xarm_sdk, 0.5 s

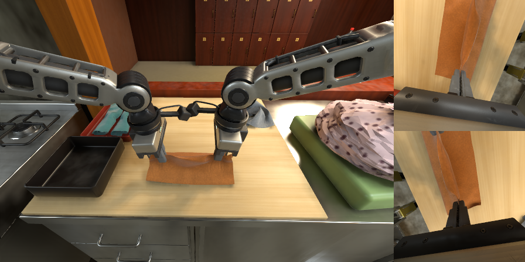R 430 -58 75, 11 10 -99, 99 -3 11, 2. L 429 95 68, 11 -11 -99, -99 3 -11, 2. Base. Head 0 40. Camera 125 0 415, 77 0 -64, 0 -100 0
right.set_servo_cartesian([430.5, -58.0, 75.3, 173.8, -5.9, 89.0])
right.set_gripper_position(19)
left.set_servo_cartesian([429.4, 94.9, 68.4, -173.6, -6.2, -92.3])
left.set_gripper_position(17)
base.move(0.0, 0.0, 0.0)
head.move(0.0, 39.9)

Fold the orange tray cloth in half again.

right.set_servo_cartesian([451.3, -58.5, 45.5, 168.8, -5.9, 89.6])
right.set_gripper_position(32)
left.set_servo_cartesian([448.2, 93.9, 44.3, -168.3, -5.9, -92.8])
left.set_gripper_position(32)
base.move(-0.1, 0.0, 0.0)
